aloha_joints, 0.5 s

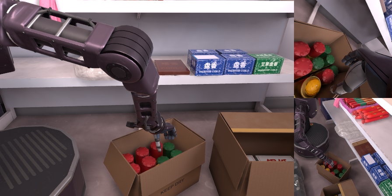R joints 76 64 -135 90 161 21 -71, 450 -363 275, 9 -15 -98, 97 25 5, 63, tips 12 2 104, 17 77 105, 3 77 105, -10 78 102, -23 79 90. Torso joints 217. Camera -45 -713 765, 67 59 -45, 66 -75 0
[1.326, 1.109, -2.358, 1.576, 2.807, 0.374, -1.238, 0.78, 0.012, 0.002, 0.104, 0.017, 0.077, 0.105, 0.003, 0.077, 0.105, -0.010, 0.078, 0.102, -0.023, 0.079, 0.090, 0.217]

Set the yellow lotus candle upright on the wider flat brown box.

[1.072, 1.098, -2.134, 1.438, 2.493, 0.280, -1.079, 0.78, 0.012, 0.001, 0.104, 0.017, 0.077, 0.105, 0.004, 0.077, 0.105, -0.010, 0.078, 0.102, -0.023, 0.079, 0.090, 0.217]
